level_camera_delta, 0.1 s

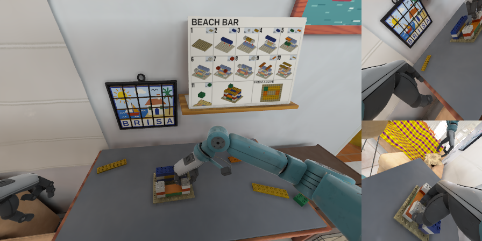R 15 473 285, -1 100 1, -99 0 -14, 16, tips 15 24 124, 15 64 125, 6 45 63. L -388 395 173, 0 100 1, -15 1 -99, 26, tips 15 -18 124, 15 -75 125, 7 -44 74. Base. Head -16 34. Camera 548, 0 56 83, 100 0 0

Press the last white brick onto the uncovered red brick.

R501509500499500499485t503527492i504476490m500499501 L500500501500500500501t500501500i500500500m500500500 B500500500 E500500
